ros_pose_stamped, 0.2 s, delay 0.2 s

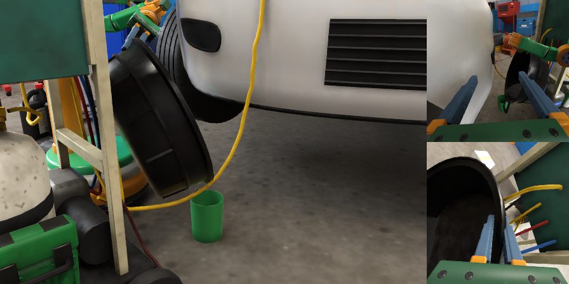R 319 -324 619, -4 -89 -46, -68 -31 66, 14. L 231 137 716, 61 -77 -18, -79 -62 1, 80. Camera 704 -1255 720, -16 93 -34, 99 17 0
right_pose: {position: {x: 0.3190, y: -0.3240, z: 0.6188}, orientation: {x: 0.791, y: -0.324, z: 0.174, w: 0.489}}
right_gripper: {position: 0.0138}
left_pose: {position: {x: 0.2308, y: 0.1367, z: 0.7164}, orientation: {x: 0.693, y: -0.333, z: 0.574, w: 0.283}}
left_gripper: {position: 0.0800}

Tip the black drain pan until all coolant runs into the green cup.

right_pose: {position: {x: 0.3226, y: -0.3233, z: 0.6221}, orientation: {x: 0.791, y: -0.318, z: 0.181, w: 0.491}}
right_gripper: {position: 0.0000}
left_pose: {position: {x: 0.2304, y: 0.1368, z: 0.7165}, orientation: {x: 0.692, y: -0.333, z: 0.575, w: 0.282}}
